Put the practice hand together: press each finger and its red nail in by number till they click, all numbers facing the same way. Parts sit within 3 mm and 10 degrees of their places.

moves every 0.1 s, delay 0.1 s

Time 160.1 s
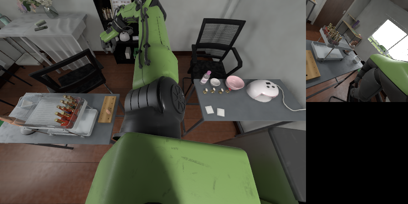C560 R432606400472596501417476450007t515531624i516562625m507543574r490540566e500544357 E418560

B500500500
Rt500498500i499503501
Rt500488502i499514503
Rt500473502i499526502
Rt500468500i499535498m499500501
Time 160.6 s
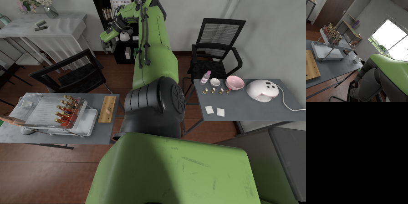C560 R432606400472596501417476450012t515528625i515567627m507543574r490540566e500544357 E418560

Rt500469497i500529496
Rt500480496
Ri501507498
hold
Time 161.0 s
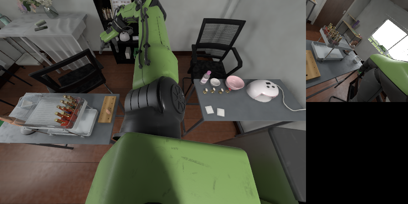C560 R432606400472596501417476450067t515492624i514604624m506543574r490540566e500544357 E418560

hold
hold
R500501500
R500504500e500504500
R500507499e500508500
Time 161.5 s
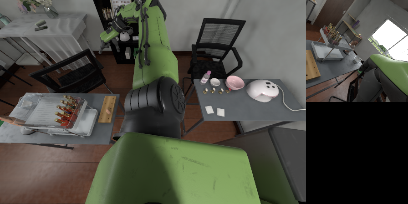C560 R432606400472596501417476450071t515488623i515605624m506543574r490540566e500544357 E418560

R500510500e500511500
R499513500e500513500
R500517500e500517500
R500519500e500519500
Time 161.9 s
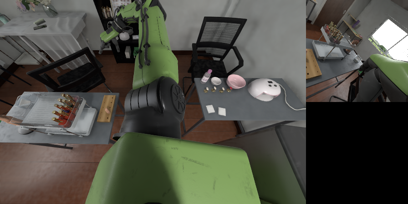C560 R432606400472596501417476450071t515488623i515605624m506543574r490540566e500544357 E418560

R500522500e500521500
R500525500e501523500
R500528500e501524500
R499526500e501523500
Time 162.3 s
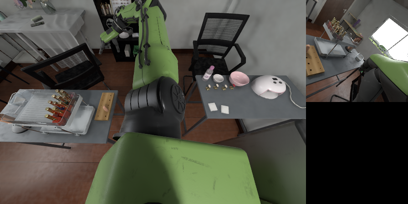C560 R432607400472596501417477450071t515488623i515605624m506543574r490540566e500544357 E418560

R499523500e500522500
R499522500e500522500
R500522501e500522500
R500521501e500522500
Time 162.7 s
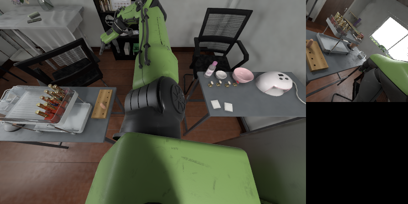C560 R432608400472596501417477450071t515488623i515605624m506543574r490540566e501544357 E418560

R500523501e500522500
R499523500e500522500
R499523500e500522500
R499523500e500522500
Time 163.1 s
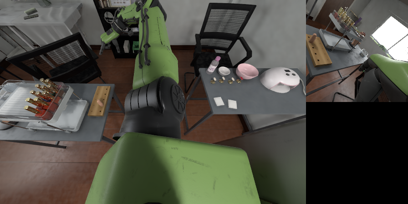C560 R432608400472596501417477450071t515488623i515605624m506543574r490540566e501544357 E418560

R500522500e500522500
R500522501e500522500
R500522501e500522500
R499523500e500522500
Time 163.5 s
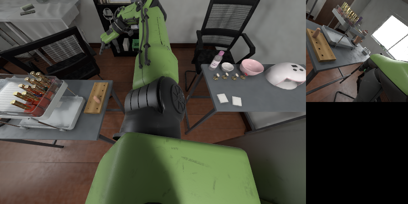C560 R432608400472596501417477450071t515488623i515605624m506543574r490540566e501544357 E418560

R499524500e500523500
R500522500e500522500
R500522501e500522500
R500522501e500522500
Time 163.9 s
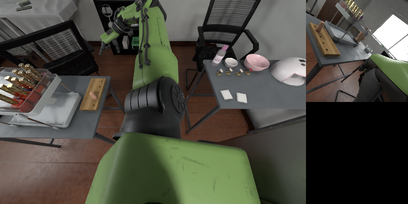C560 R432608400472596501417477450071t515488623i515605624m506543574r490540566e501544357 E418560

R499523500e500522500
R499523500e500522500
R500523500e500522500
R500522500e500522500
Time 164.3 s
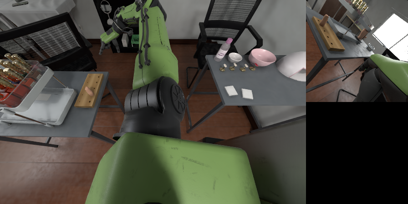C560 R432608400472596501417477450071t515488623i515605624m506543574r490540566e501544357 E418560

R500523500e500522500
R500524500e500523500
R500522501e500522500
R499523501e500522500
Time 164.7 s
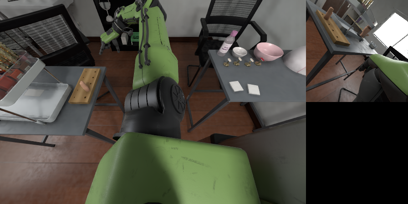C560 R432608400472596501417477450071t515488623i515605624m506543574r490540566e501544357 E418560

R499523500e500522500
R500523500e500522500
R500523500e500522500
R500522500e500522500
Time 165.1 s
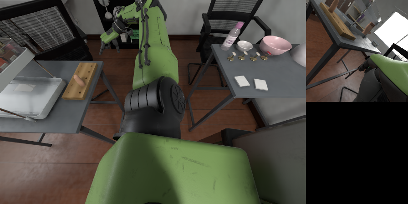C560 R432608400472596501417477450071t515488623i515605624m506543574r490540566e501544357 E418560

R499522500e500522500
R499520501e500521500
R500517500e499521500
R500514500e499517500
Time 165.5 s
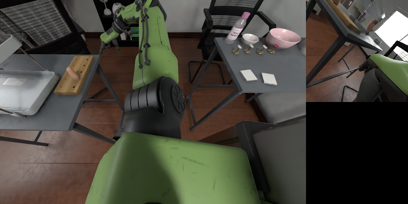C560 R432607400472596501417477450071t515488623i515605624m506543574r490540566e500544357 E418560

R500511500e500512500
R500507500e500507500
R500504499
hold
